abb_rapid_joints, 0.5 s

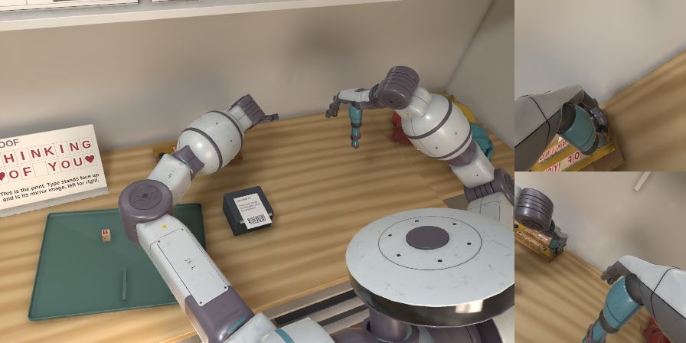R joints 107 55 -40 117 -116 101 -135, 720 -282 246, 0 0 -100, 100 0 0, 119, tips 21 -14 152, 30 130 154, 6 130 155. L joints 124 20 -89 77 55 -71 62, 952 -25 49, 1 2 -100, -100 -1 -1, 15, tips 23 -40 153, 33 -76 154, 9 -75 154. Torso joints 277. Base. Camera -13 418 1018, 60 -35 -72, -39 -91 12
T_ROB_R: MoveAbsJ [106.9,55.3,-40.3,116.7,-116.2,101.1,-134.6], vmax, fine, tool0;
T_ROB_R: g_MoveTo 119.0;
T_ROB_R: Set_thumb [21.3,-13.6,151.9];
T_ROB_R: Set_index [30.0,129.6,153.6];
T_ROB_R: Set_middle [5.7,130.3,154.5];
T_ROB_L: MoveAbsJ [124.3,19.9,-88.7,76.7,54.6,-71.5,62.4], vmax, fine, tool0;
T_ROB_L: g_MoveTo 14.6;
T_ROB_L: Set_thumb [22.8,-40.5,152.6];
T_ROB_L: Set_index [33.2,-76.0,154.2];
T_ROB_L: Set_middle [8.8,-74.8,154.3];
Set_torso [277.1];
Set_base [0.0,0.0,0.0];

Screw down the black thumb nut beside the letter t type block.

T_ROB_R: MoveAbsJ [107.1,55.2,-40.3,116.6,-116.1,101.3,-134.6], vmax, fine, tool0;
T_ROB_R: Set_index [30.0,129.5,153.6];
T_ROB_R: Set_middle [5.7,130.2,154.5];
T_ROB_L: MoveAbsJ [121.2,23.5,-82.8,70.3,81.9,-55.3,3.6], vmax, fine, tool0;
T_ROB_L: g_MoveTo 0.0;
T_ROB_L: Set_thumb [20.1,-43.1,152.2];
T_ROB_L: Set_index [33.6,-73.2,153.9];
T_ROB_L: Set_middle [8.9,-70.7,153.3];
Set_torso [275.7];
Set_base [-0.1,0.0,0.0];
